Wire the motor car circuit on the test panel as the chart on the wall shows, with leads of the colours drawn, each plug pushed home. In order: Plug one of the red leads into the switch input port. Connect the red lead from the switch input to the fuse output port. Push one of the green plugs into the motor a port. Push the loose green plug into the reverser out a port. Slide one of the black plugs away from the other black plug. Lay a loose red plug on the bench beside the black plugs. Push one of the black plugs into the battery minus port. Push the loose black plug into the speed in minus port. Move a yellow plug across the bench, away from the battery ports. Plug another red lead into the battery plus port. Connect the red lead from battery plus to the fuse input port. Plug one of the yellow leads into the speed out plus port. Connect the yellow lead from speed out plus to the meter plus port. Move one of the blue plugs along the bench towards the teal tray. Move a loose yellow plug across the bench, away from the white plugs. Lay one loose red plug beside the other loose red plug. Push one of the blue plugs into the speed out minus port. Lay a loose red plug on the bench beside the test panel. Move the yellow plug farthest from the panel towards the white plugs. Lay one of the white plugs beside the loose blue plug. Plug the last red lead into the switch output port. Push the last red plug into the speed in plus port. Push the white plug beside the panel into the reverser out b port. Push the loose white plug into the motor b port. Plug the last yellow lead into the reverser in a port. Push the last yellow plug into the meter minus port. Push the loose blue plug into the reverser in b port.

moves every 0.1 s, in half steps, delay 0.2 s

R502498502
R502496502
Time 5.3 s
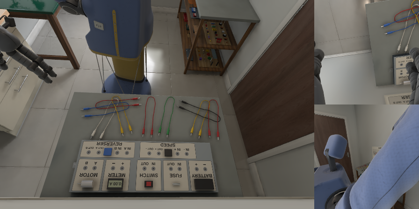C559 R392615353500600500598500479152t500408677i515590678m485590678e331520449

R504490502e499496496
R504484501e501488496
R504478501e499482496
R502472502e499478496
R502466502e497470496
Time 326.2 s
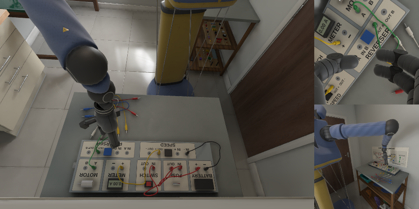C559 R466658307494598481448513584027t500475659i515524660m485524660e404534399

R423496581511538475500t500501499i500498499m500498499
R423496581514540474500t500502500i500499500m500499500
R423496581515540474500t500502499i500498499m500497499
R426498577515538476500t500501500i500500501m500501500
R425500579517536478500m500501500
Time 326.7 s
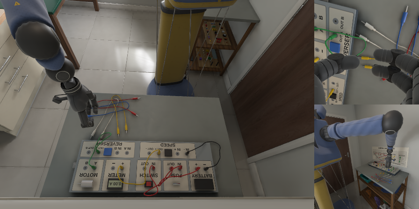C559 R442658331513598489488512599021t500477658i515520660m485520660e387533429

R423506581519536478500t500501501
R425520579519534478500
R430538574521532480500
R449564554518528484500
R465588538513522490500
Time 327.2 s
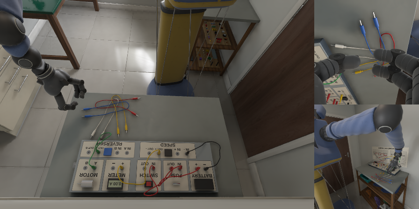C559 R422662352532595498523495597020t500478658i515520660m485521660e380532452

R481590522507512495500
R490580513
R497564510
R499548508
R501524506
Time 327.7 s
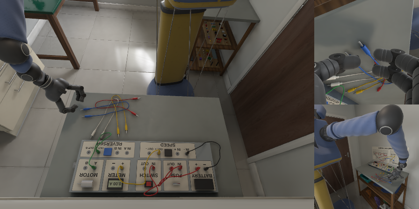C559 R414685359539592502535483592020t500478659i515520660m485521660e381535447

R502506502
hold
hold
hold
R502496502
R504498502
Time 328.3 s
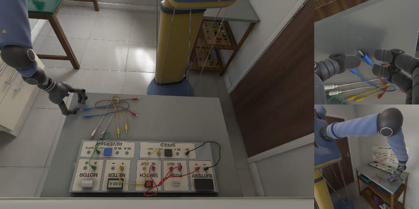C559 R414690360538592501535484592020t500478659i515520660m485521660e382537444

R508500501
R510502499
R510502497
R510502499
R510504499
R510504499
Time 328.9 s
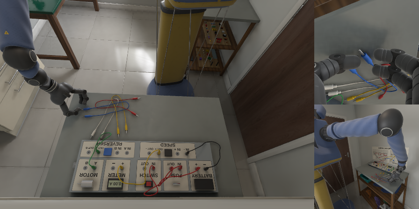C559 R416691359538592501535484592020t500478659i515520660m485521660e382537443

R510502499
R510502499
R510502497
R510504499
R508504501
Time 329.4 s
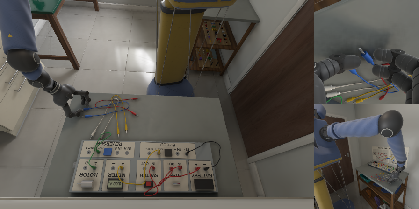C559 R418693358538592501535484592020t500478659i515520660m485521660e383538441

R506506501e505502478
R506506501
R506506499500500500500
R506508503
R502496502
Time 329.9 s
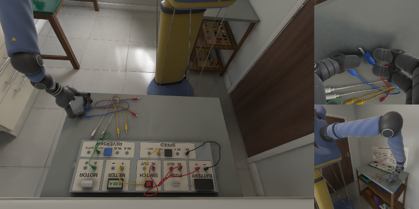C559 R420695358538592501535484592020t500478659i515520660m485521660e384538439

Rt500499501
hold
hold
hold
hold
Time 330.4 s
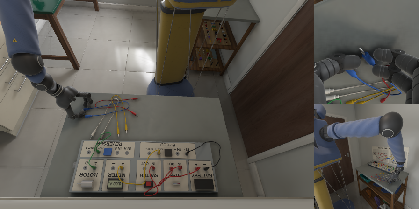C559 R420696357538592501535484592020t500478659i515520660m485521660e384538438

Rt500501500i500498499m500499500
R501498504t500505500i500495500m500495500
Ri500495500
Rt500504500i500495500m500500501
Rt500503500i500495500m500502500
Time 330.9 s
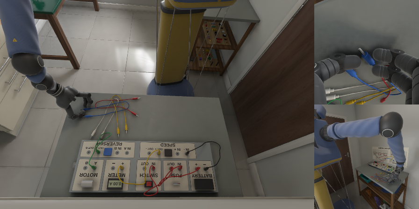C559 R420696358538592501535484592017t500480658i515518660m485519660e384538438

Rt500503500i500495500
Rt500503500i500495500
Rt500504500i500496501
Rt500500499i500500501m500499500
Rt500503497i500497498m500496498
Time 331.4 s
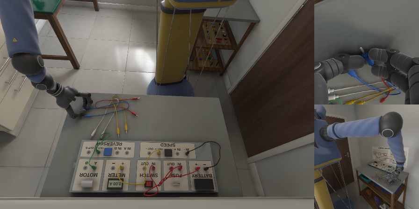C559 R420696358538592501535484592008t500485659i515512660m485519660e384538438

Rt500506495i500494496m500493497
Rt500508495i500493496m500493497
hold
Rt500508496i500491496m500498500
Rm500498499
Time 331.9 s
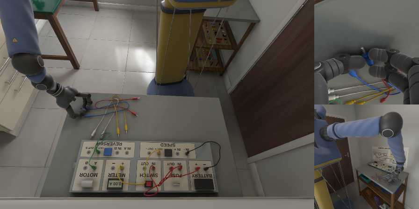C559 R420696358538592502535484592003t500487658i515512659m485513657e384538438

R502492502i500490496
R504486502t500508496m500498500
R506476503t500506497i500491496m500500501
R508468503t500503498i500493497m500502502
R508460503t500502498m500503501
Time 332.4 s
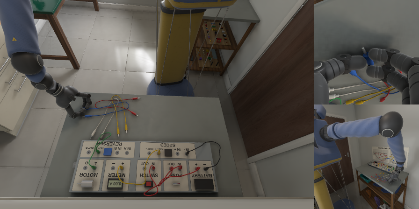C559 R420695358538592501535484592001t500488658i515512660m485510656e384538439

R506456503m500503501
R504468502t500504498m500501501
R504484501t500505497i500493497m500499500
Rm500498499
Rt500506497i500492496
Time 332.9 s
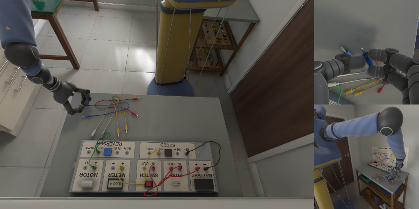C559 R421686358538592501536484592002t500487659i515511660m485512658e382536444

Rm500499500
Rt500504498i500494497m500501501
R511478509500502500500
R524454517500504500500
R537438525500518500500
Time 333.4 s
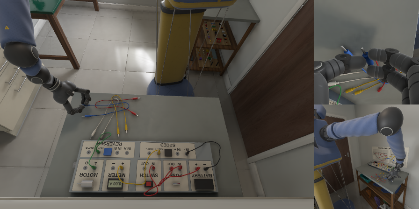C559 R421686358538592501535484592001t500487659i515511660m485511658e382536444

R549430530500536500500
R557432529500550500500
R565438525500558500500t500505497i500492496e490494579
R570446521500560498500t500506497m500499500e493500572
R570452519500560498500t500507496i500491495m500498499e495502556
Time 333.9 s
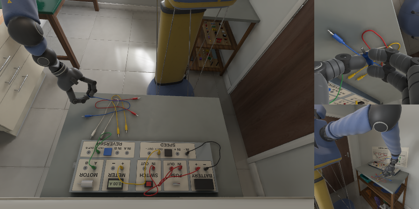C559 R430672363537593494553484583002t500487659i515511661m485511658e378532462

R572458517500562498500t500508495i500490494e497498542
R574464518498564500500t500509495i500489494m500497499e499500526
R574470518498562500500m500498499e501504506
R579474514500562500500i500488494e501508476
R577484514500560498500i500488493m500499500
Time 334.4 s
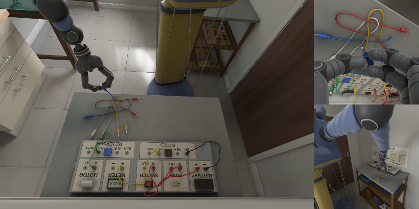C559 R449659368527593474590484540001t500488659i515512661m485510657e376532476

R573490511498558500500
R569496511500552500500
R565498508500546500500
R560502508500544500500t500508495i500487493m500499500
R558504507502542500500
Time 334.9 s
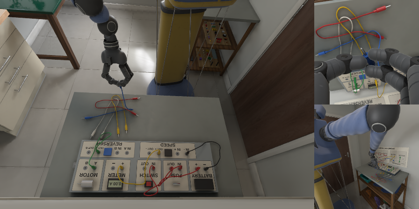C559 R468654371509592463597484484000t500489659i515511661m485508657e378533459

R554506507502536502500
R552510507500532502500
R550510506500532502500
R549514508502532502500
R550518506502530502500
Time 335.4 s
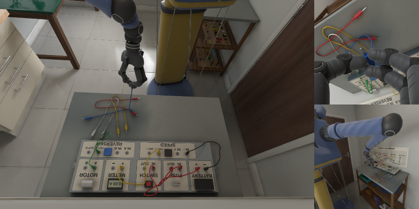C559 R483656373495592462584483449000t500489659i515511661m485507656e389537424

R550522506502530502500
R550524506502528502500
R561538508500518502500
R575556510500508502500e612544399
R580570508e614554412
